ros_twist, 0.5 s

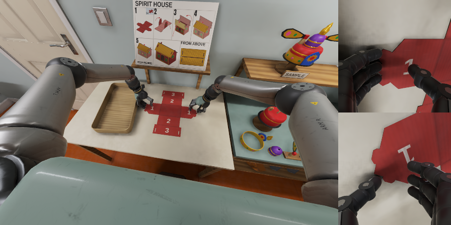R 651 -98 27, 9 29 -95, 28 91 31, 40, tips 0 -30 145, 23 28 146, 0 28 147, -23 28 147. L 637 264 25, 0 -28 -96, 2 -96 28, 40, tips 0 30 145, 23 -27 146, 0 -27 146, -23 -28 146. Base. Camera 127 13 703, 56 9 -82, 16 -99 0

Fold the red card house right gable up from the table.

right_twist: {linear: {x: -0.002, y: 0.024, z: 0.002}, angular: {x: 0.00, y: 0.00, z: 0.00}}
right_gripper: {position: 0.040}
right_thumb: {thumb_x: 0.000, thumb_y: 0.000, thumb_z: 0.000}
right_index: {index_x: 0.000, index_y: 0.000, index_z: 0.000}
right_middle: {middle_x: 0.000, middle_y: 0.000, middle_z: 0.000}
right_ring: {ring_x: 0.000, ring_y: 0.000, ring_z: 0.000}
left_twist: {linear: {x: 0.001, y: -0.020, z: 0.001}, angular: {x: -0.04, y: -0.01, z: 0.00}}
left_gripper: {position: 0.040}
left_thumb: {thumb_x: 0.000, thumb_y: 0.000, thumb_z: 0.000}
left_index: {index_x: 0.000, index_y: -0.002, index_z: 0.001}
left_middle: {middle_x: 0.000, middle_y: 0.000, middle_z: 0.000}
left_ring: {ring_x: 0.000, ring_y: 0.000, ring_z: 0.000}
cmd_vel: {linear: {x: 0.000, y: 0.000}, angular: {z: 0.000}}
